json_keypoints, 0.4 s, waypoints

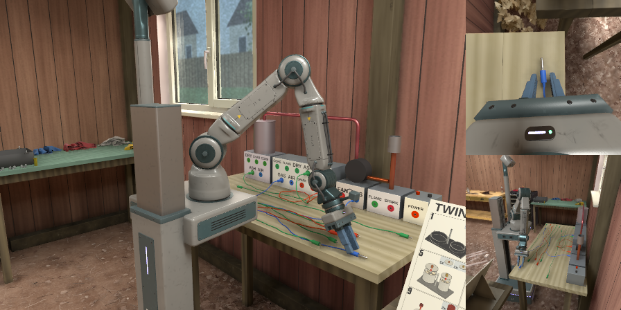R 229 -448 24, -3 -50 -86, -100 5 1, 26. Base. Camera -765 -890 522, 71 67 -19, 68 -73 -2
{"arm": {"points": [232.4, -388.0, 127.8, 251.5, -449.3, 23.9, 205.9, -447.1, 24.3]}, "base": [0.0, 0.0, 0.000]}

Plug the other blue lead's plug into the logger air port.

{"arm": {"points": [232.6, -388.1, 116.1, 251.7, -449.3, 12.1, 206.1, -447.2, 12.5]}}
